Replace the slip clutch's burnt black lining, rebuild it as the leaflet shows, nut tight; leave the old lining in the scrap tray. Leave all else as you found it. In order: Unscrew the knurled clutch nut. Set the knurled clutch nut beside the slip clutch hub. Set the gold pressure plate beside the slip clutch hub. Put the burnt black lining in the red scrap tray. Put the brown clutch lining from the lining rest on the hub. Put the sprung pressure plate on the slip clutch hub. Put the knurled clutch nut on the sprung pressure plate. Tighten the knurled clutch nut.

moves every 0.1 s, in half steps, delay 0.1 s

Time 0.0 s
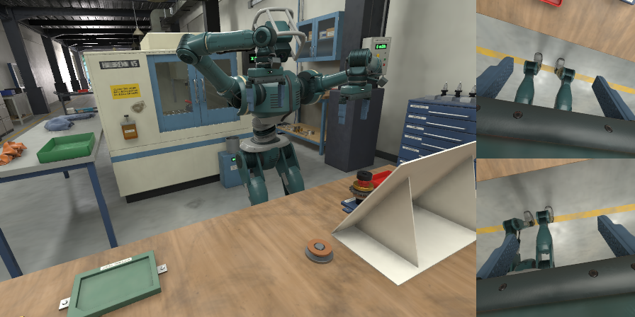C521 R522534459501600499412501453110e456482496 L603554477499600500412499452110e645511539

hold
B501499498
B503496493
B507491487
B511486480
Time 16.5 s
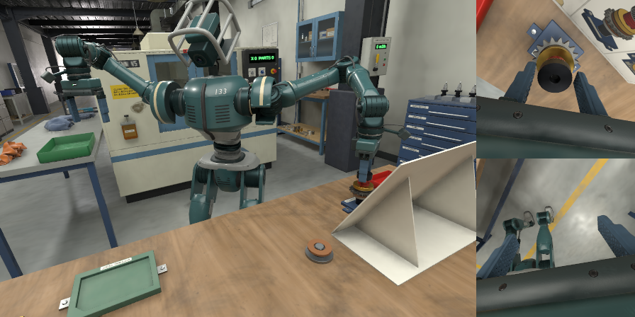C521 R379534443500600499404500529110e359482516 L592586423500600500442500419054e601508494

hold
hold
L500500500500492500500
L500500500500456500500
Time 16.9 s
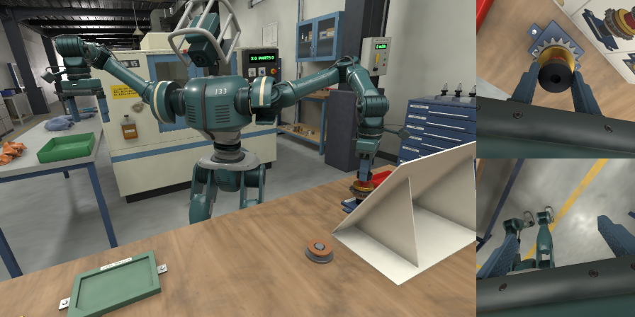C521 R379534443500600499404500529110e359482516 L592586423500600500442500419043e601508494

L499500498499418498500
L499500498499396498500e499494498
L499500498497392500500
L499500498497394500500
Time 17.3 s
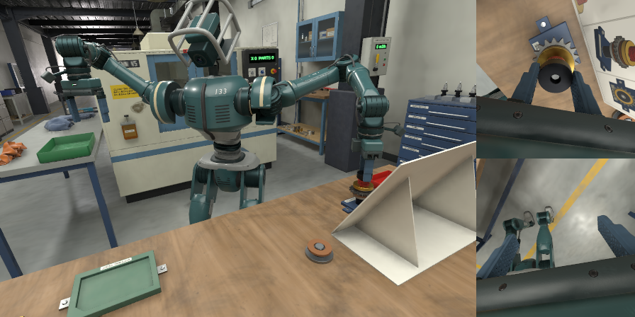C521 R379534443500600499404500529110e359482516 L592586423500600501488501401043e601507493

L499500498497394500500
L499500498496394498500
L499500498496394498500
L500500497496394498500e497490500
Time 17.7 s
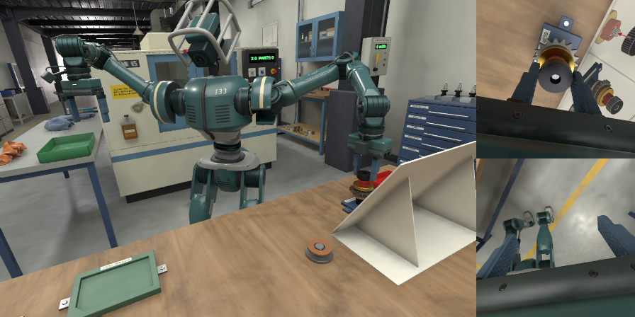C521 R379534443500600499404500529110e359482516 L592586423500600501569501427043e600504492

L500500497496394498500
L500500497495394496500
L500498497497394495500
L500498497498392497500
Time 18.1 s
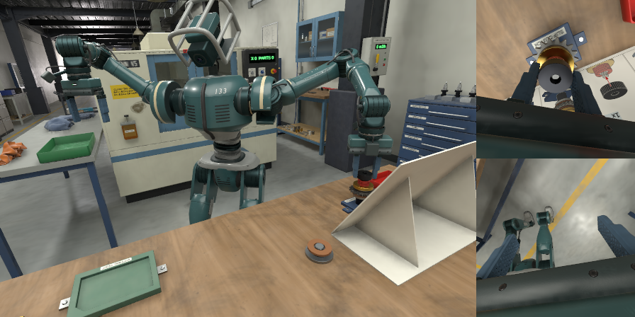C521 R379534443500600499404500529110e358482516 L592586423499600501599501486043e599502492

L500498497498392497500
L500498497498394497500e493486493
L500498497498394497500
L500498497499394496500
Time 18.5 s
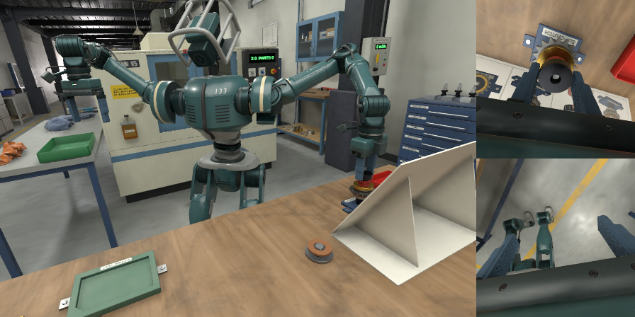C521 R379534443500600499404500529110e359482516 L592586423498600500574501568043e597497490

L500498497499394496500
L500498497499392496500
L500498497498394497500e489482488
L500498497499394498500
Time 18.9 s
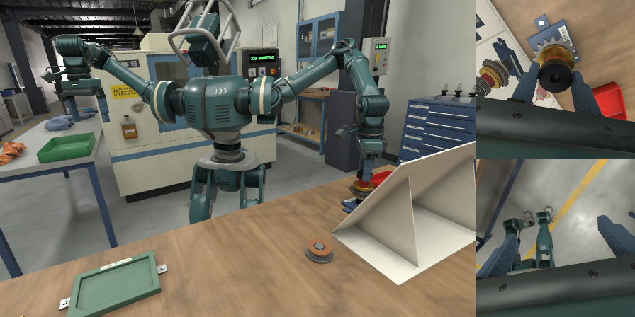C521 R379534443500600499404500529110e359482516 L592586423499600500515500599043e595494488

L500498497499396498500
L500498497497394500500
L500498497496394498500
L500498497498392497500
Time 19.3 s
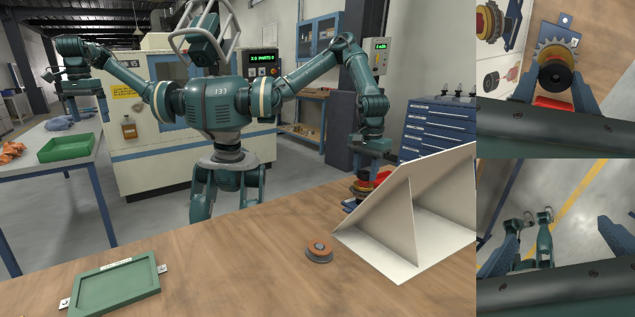C521 R379534443500600499404500529110e359482516 L592586423499600501441499581043e593489485

L499498498498402497500e481476484
L499498498498436497500
hold
hold
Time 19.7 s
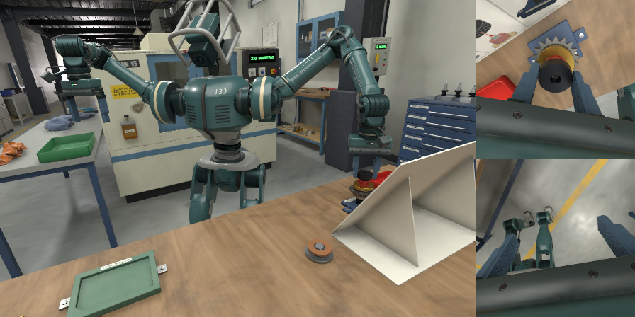C521 R379534443500600499404500529110e359482516 L592586423499600501404499527043e589485482

hold
L499498498499518498514
L499498498499540498511
L500500500499568498500
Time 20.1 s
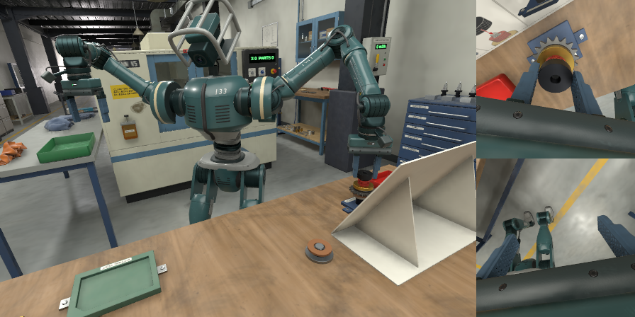C521 R379534443500600499404500529110e359482516 L592586423499600501405499530049e589485482

L501502502500590500500
L501502502502602499500
L503500500502604499500
L500500500503602500500e519528516
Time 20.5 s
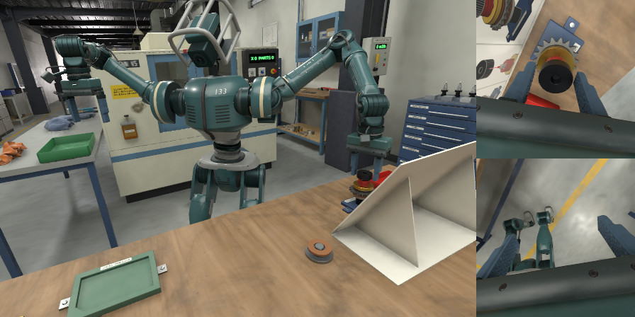C521 R379534443500600499404500529110e359482516 L592586423500600500446500584054e593490486

L500500500503604500500
L501500502503604500500
L501500502503604500500
L500500500501604502500
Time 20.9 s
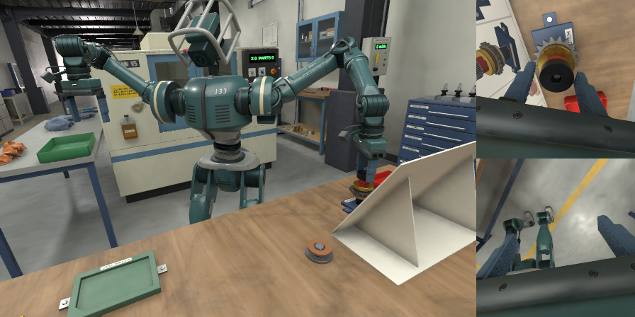C521 R379534443500600499404500529110e359482516 L592586423500600500510500600054e595494488

L502500499501604502500e511524512
L500500500501604502500
L500500500502604499500
L500500500502604499500
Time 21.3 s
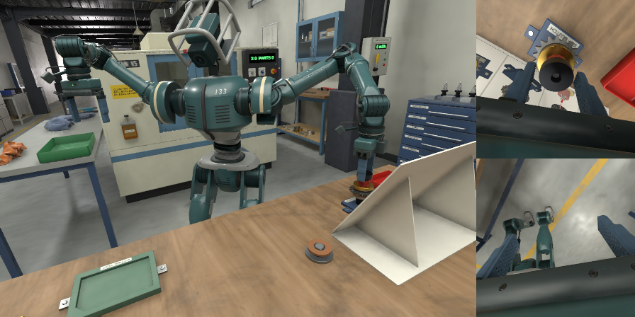C521 R379534443500600499404501529110e359482516 L592585423500600500582500557054e598499491

L500502500503604500500
L500502500501604502500e509520509
L500500500501604502500
L500500500503602500500
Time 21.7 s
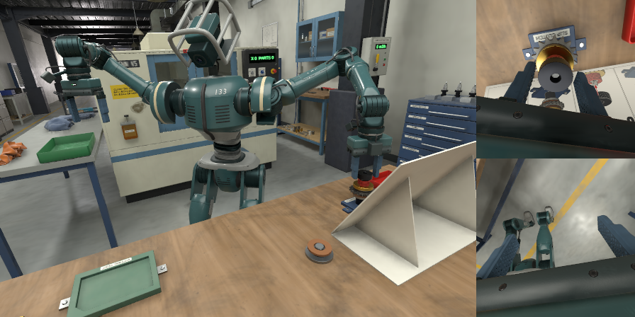C521 R379534443500600499404501529110e359482516 L592586423500600500599500485054e599503492

L500500500503604500500
L500500500501604502500
L501500502501602502500e506516508
L500500500503604500500
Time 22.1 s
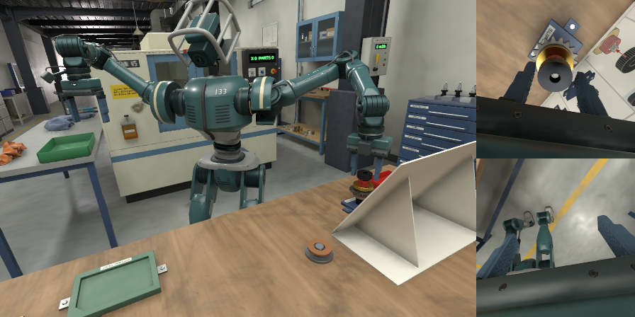C521 R379534443500600499404500529110e359482516 L592586423500600500568500427054e600504493

L500500500503604500500
L500500500501602502500
L500500500501604502500
L500500500502604499500e504514502
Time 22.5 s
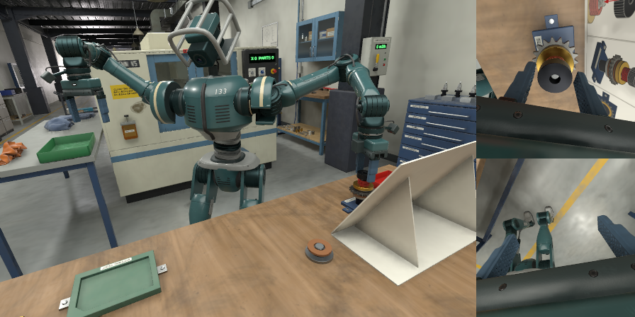C521 R379534443500600499404501529110e359482516 L592586423500600500499500400054e601507493

L500500500502596499500
L500500500501562502500
hold
hold
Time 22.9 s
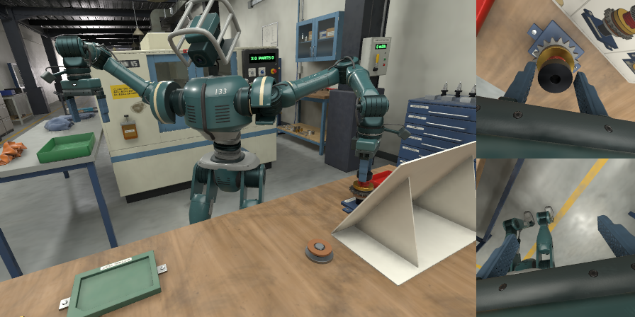C521 R379534443500600499404501529110e359482516 L592586423500600500439500421054e601509494

hold
L500500500500500500476
hold
hold
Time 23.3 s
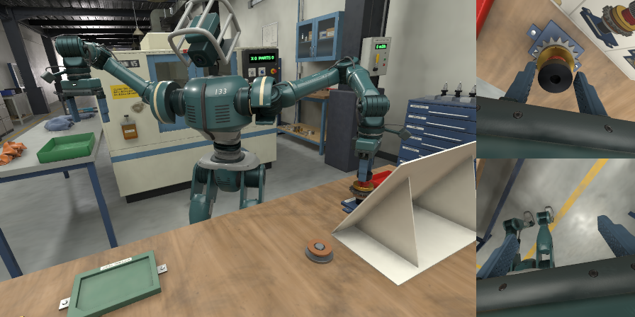C521 R379534443500600499404501529110e359482516 L592586423500600500438500422049e601509494

hold
L500500500499476498500
L500500500499434498500
L500500500499404498500
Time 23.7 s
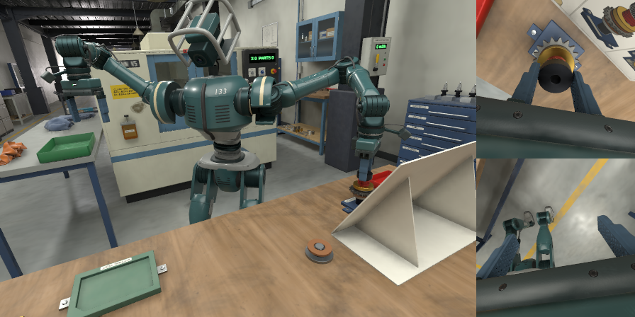C521 R379534443500600499404500529110e359482516 L592586423500600500448500414043e601508494

L500500500499396498500e498492497
L499500498497392500500
L499500498497392500500
L499500498497392500500
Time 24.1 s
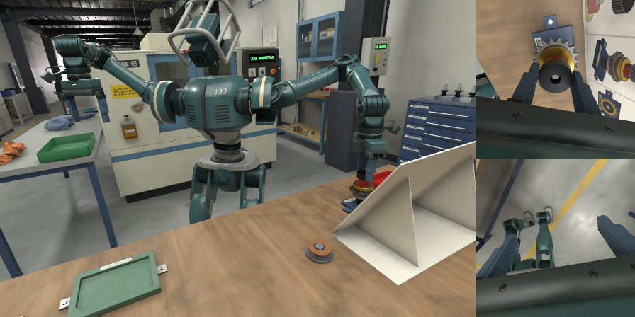C521 R379534443500600499404500529110e359482516 L592586423500600501522501402043e601506493

L499500498496392498500e496490498
L500500497496394498500
L500500497496392498500
L500500497496392498500
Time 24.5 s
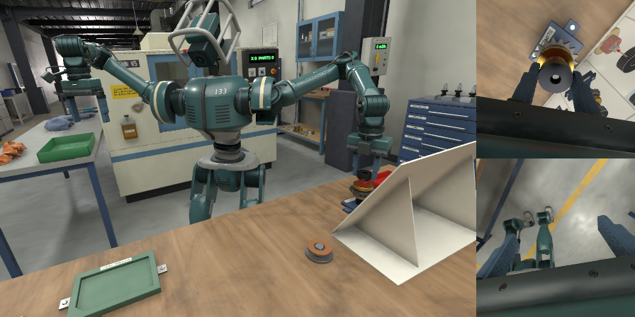C521 R379534443500600499404500529110e359482516 L592586423500600501579501439043e600504492

L500498497496394498500
L500498497497392495500e494484499
L500498497497392495500
L500498497497392495500
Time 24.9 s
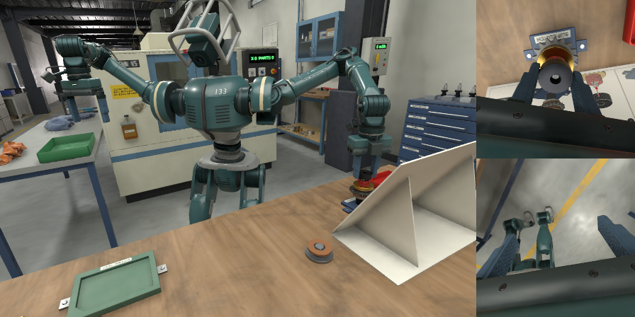C521 R379534443500600499404500529110e359482516 L592586423499600501599501513043e599501491

L500498497498394497500
L500498497498394497500
L500498497498392497500e491484491
L500498497498392497500
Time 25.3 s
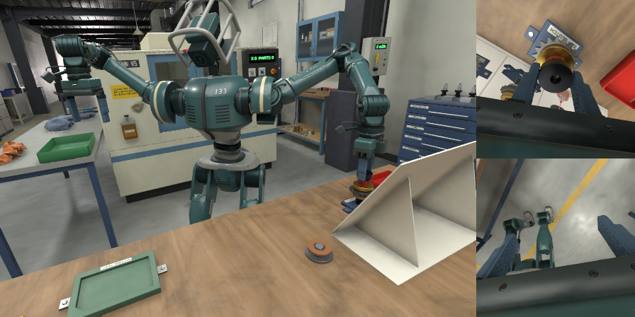C521 R379534443500600499404500529110e359482516 L592586423499600500561501579043e597497490

L500498497499392498500
L500498497499392498500
L500498497499394498500
L500498497499394498500
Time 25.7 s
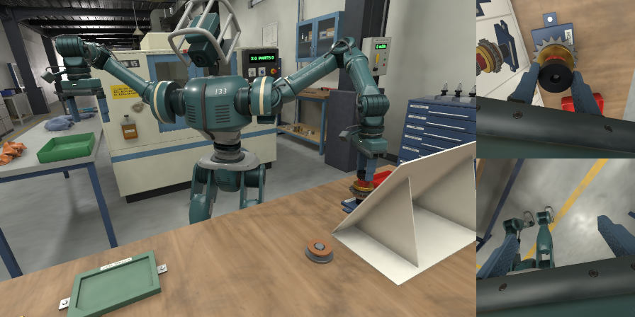C521 R379534443500600499404500529110e359482516 L592586423500600500486500599043e595493488

L500498497496392498500e485476486
L500498497496392498500
L500498497496392498500
L500498497496416498500
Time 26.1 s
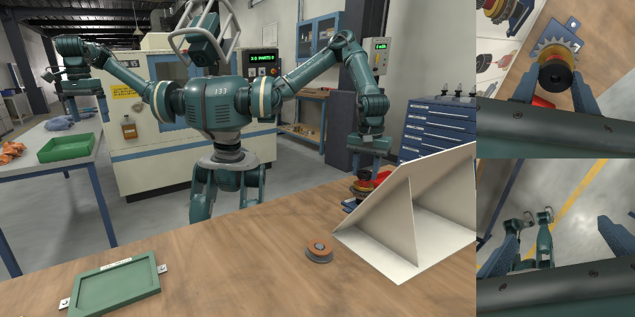C521 R379534443500600499404500529110e359482516 L592586423499600501414499552043e590486483

L499498498499458498500
L499498498499488498500
hold
hold
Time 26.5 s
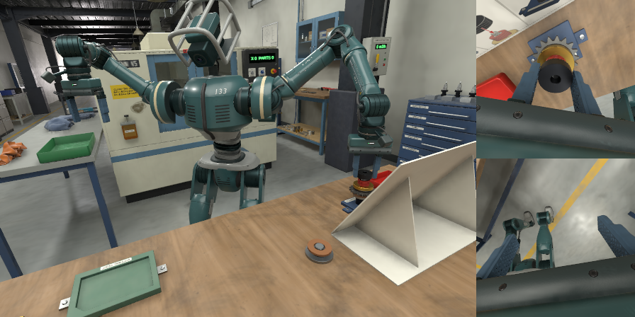C521 R379534443500600499404500529110e358482516 L592586423499600501403499525043e589485482

L499498498499518498514
L499498498499540498511
L500500500500570500500e515520518
L501502502500594500500
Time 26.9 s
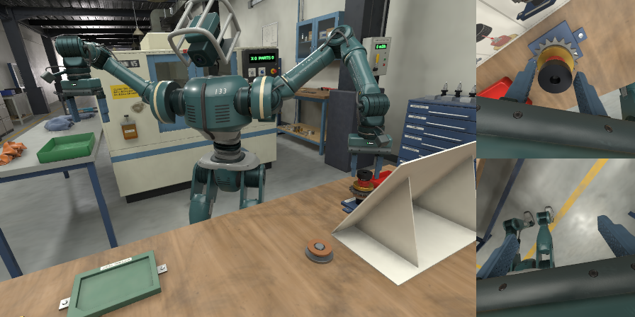C521 R379534443500600499404501529110e358482516 L592585422500600500407500537054e590485482

L503502500502604499500
L501500502503604500500
L500500500503606500500e517528517
L500500500503606500500
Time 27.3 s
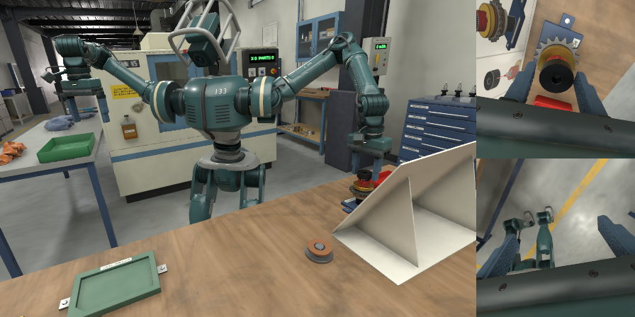C521 R379534443500600499404501529110e359482516 L592585423500600500455500589054e593490486

L500500500503606500500
L500500500501606502500
L500500500501606502500
L501500502502604499500e511522512
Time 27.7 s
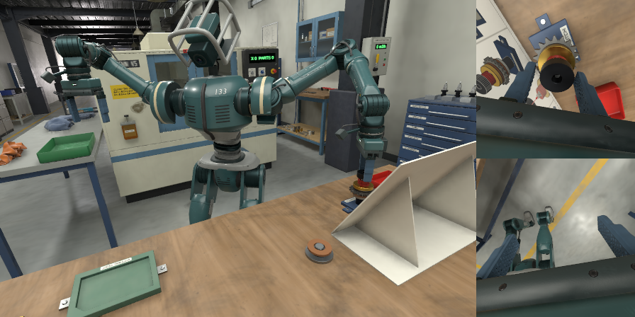C521 R379534443500600499404501529110e359482516 L592585422500600500540500592054e597496489

L501500502502604499500
L500500500501606502500
L500500500503606500500
L500500500503604500500
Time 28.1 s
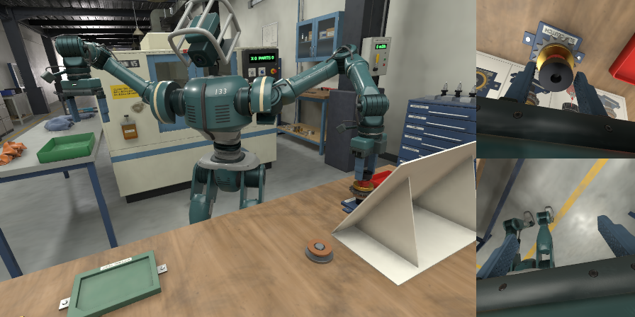C521 R379534443500600499404501529110e359482516 L592585423500600500589500546054e598500491

L500500500503606500500
L500500500501606502500e507520507
L500500500501606502500
L500502500503606500500
